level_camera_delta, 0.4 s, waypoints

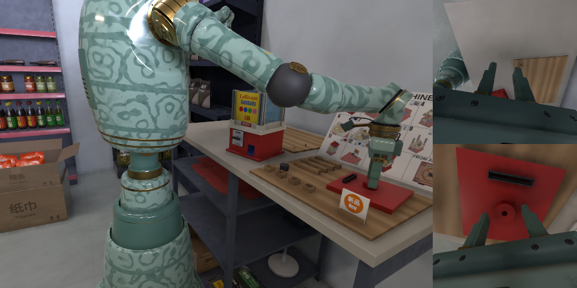R 429 274 616, 0 100 0, 48 0 87, 56. L 37 -44 1394, 0 100 0, 98 0 18, 30. Base. Camera 1143, 1 29 96, 100 -3 0

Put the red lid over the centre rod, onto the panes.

R500511500500501499500 L499500500500500500500 B500500500
